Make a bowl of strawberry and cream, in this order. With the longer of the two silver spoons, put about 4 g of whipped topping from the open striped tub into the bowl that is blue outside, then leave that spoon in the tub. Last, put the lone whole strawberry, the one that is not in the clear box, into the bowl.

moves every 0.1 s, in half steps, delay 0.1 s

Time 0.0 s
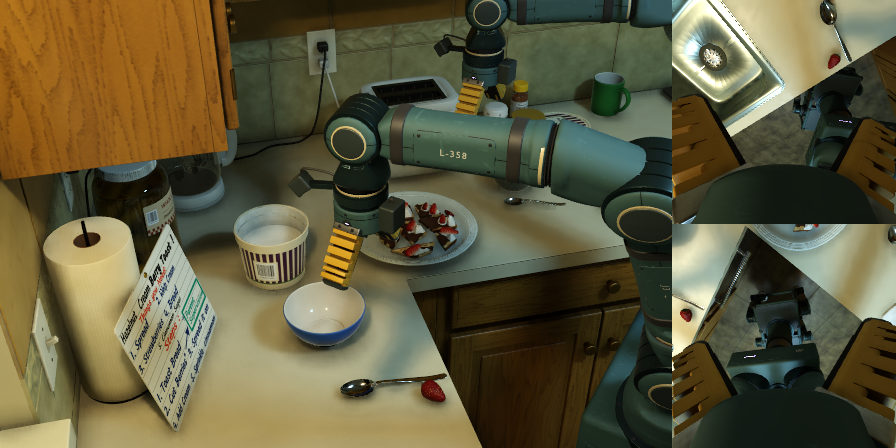C534 R558670586500600500555500584087e641625572 L503666472500600500554500584087e583625444

hold
L500504502500504500500
L501508504500508500497
L504516509500518500500
L507524514500528500497
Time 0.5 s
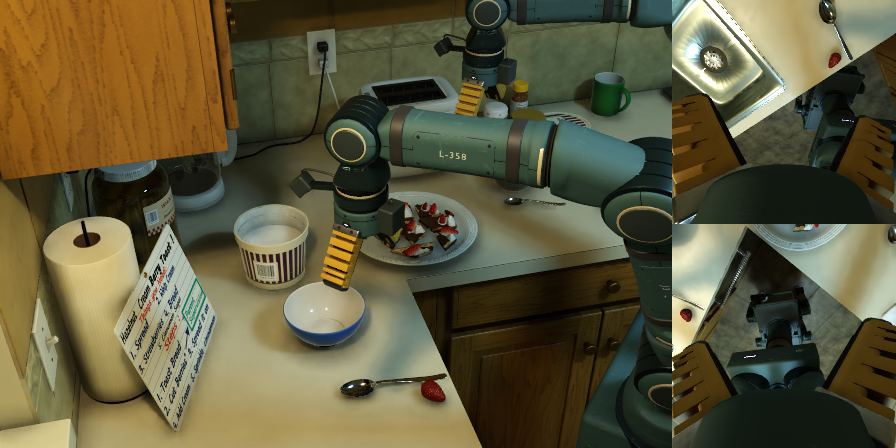C534 R558670586500600500555500584087e641625572 L503668473500600500559500581084e583624444

L508532518500534500500
L507536520500538500496
L507538522500540500500
L507536522500540500497
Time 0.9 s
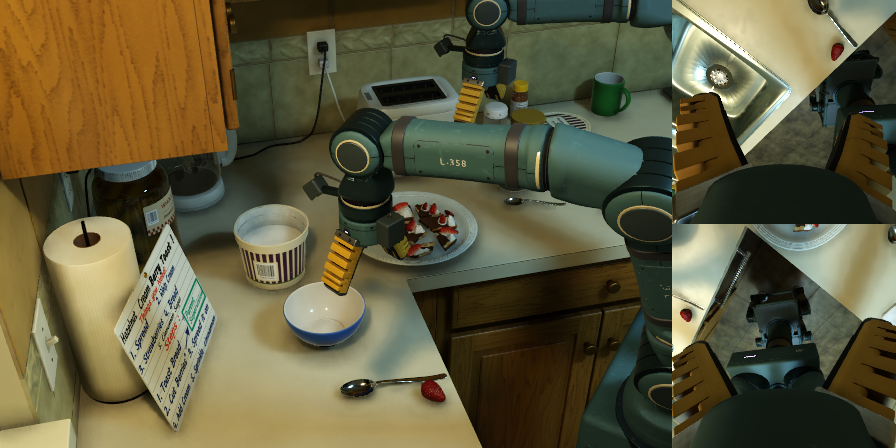C534 R558670586500600500555500584087e641625572 L505675477500600500578500562078e583624445

L507536520500538500500
L507536520500538500496
L507536520500538500500
L507536520500540500497
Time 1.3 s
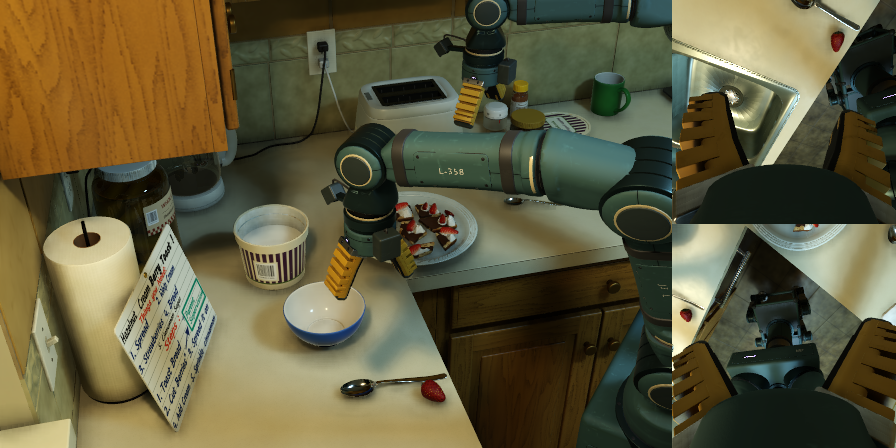C534 R558670586500600500555500584087e641625572 L506682481500600500592500539073e582625445

L507536520500540500500
L507536520500540500496
L507536522500538500500
L507536520502538500496
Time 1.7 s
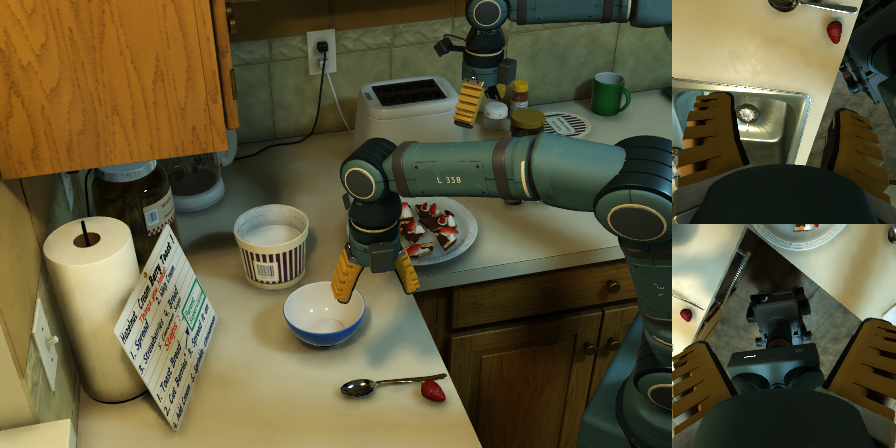C534 R558670586500600500555500584087e641625572 L508690486500600500599500512068e581625446

L509536521500540500500
L507536520500538500496
L507536522500538500500
L507536520500538500496
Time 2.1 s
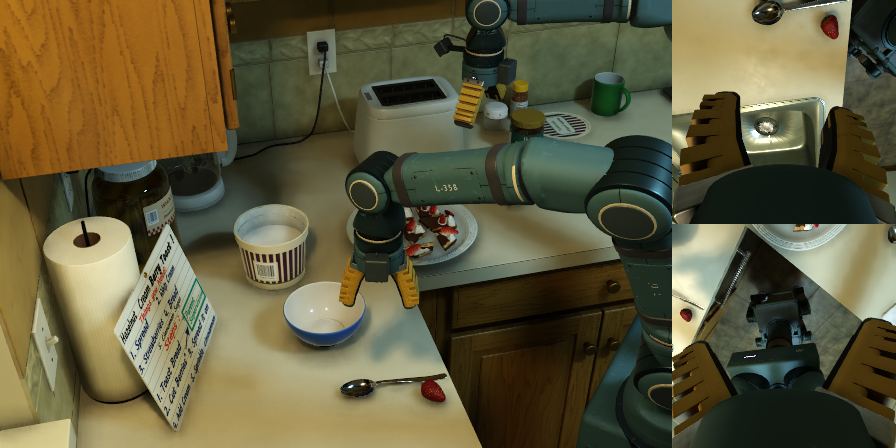C534 R558670586500600500555500584087e641625572 L509697490500600500599500484063e579625447

L507536520500540500500
L507536520500540500495
L507536520500540500500
L507536520500538500496
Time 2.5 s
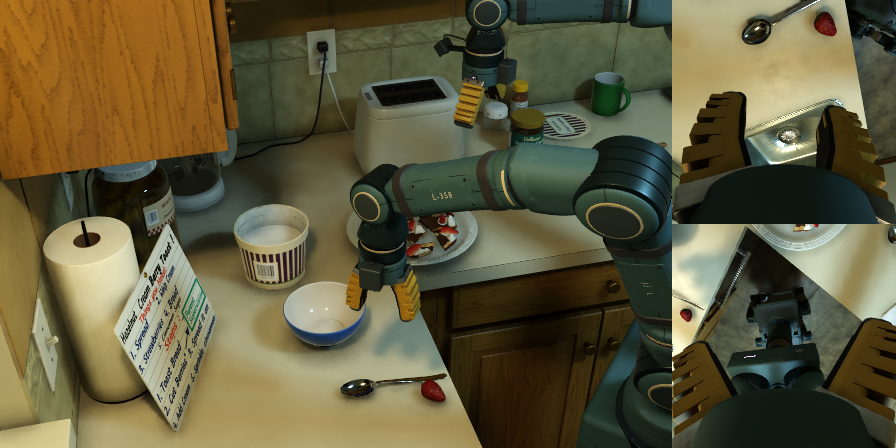C534 R558670586500600500555500584087e641625572 L511705494500600499590500457057e576626449

L507538520502538500500
L507538520502540500496
L507538520500538500500
L509542523500540500495
